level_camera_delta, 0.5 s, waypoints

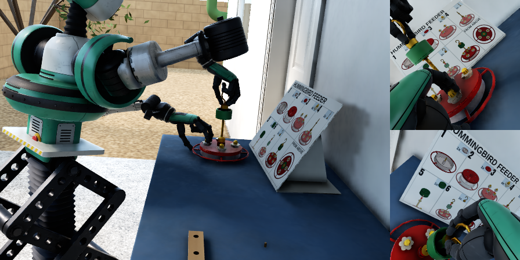R 121 269 1318, 3 100 1, 100 -3 -9, 8, tips 16 35 123, 23 56 124, 6 61 124, -10 42 58, -22 41 53. L 41 425 1324, 50 86 -13, -83 51 23, 58, tips 15 -14 124, 24 -85 125, 7 -89 126, -10 -43 56, -22 -42 51. Base. Camera 463, 2 27 96, 100 -7 0

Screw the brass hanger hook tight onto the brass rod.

R502505497497631500492t499504499i500501500m500497500r500499503l501499502 L500507501499499501485t502486499i497515499m502516497r500500500l500500500 B500500500
